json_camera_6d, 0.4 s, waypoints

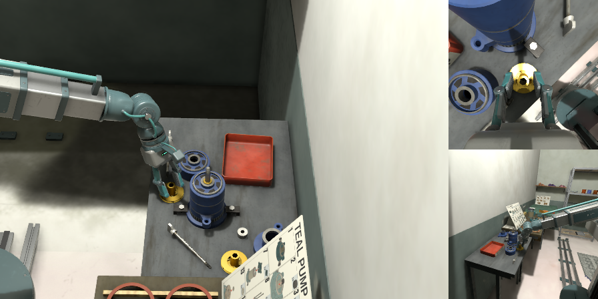R -138 96 1624, 25 84 49, -71 50 -50, 39. Base. Camera 1252, 4 -68 -73
{"arm": {"position": [-0.138, 0.096, 1.624], "rotation": [0.662, 0.219, -0.717, -0.706, 0.504, -0.498], "gripper": 0.039}, "base": [0.000, 0.000, 0.000]}

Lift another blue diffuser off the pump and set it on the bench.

{"arm": {"position": [-0.113, 0.042, 1.546], "rotation": [0.661, 0.213, -0.720, -0.706, 0.502, -0.500], "gripper": 0.079}, "base": [0.000, 0.000, 0.000]}
